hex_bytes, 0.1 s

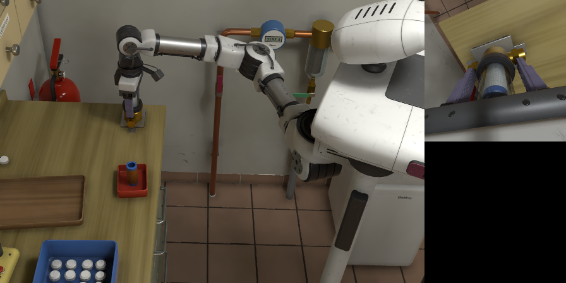R -187 1085 1323, 0 100 1, -11 1 -99, 70. Base. Camera 1142, 3 68 73, 100 -4 0

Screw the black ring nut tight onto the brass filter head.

8008008007FE80280ABA7800800800
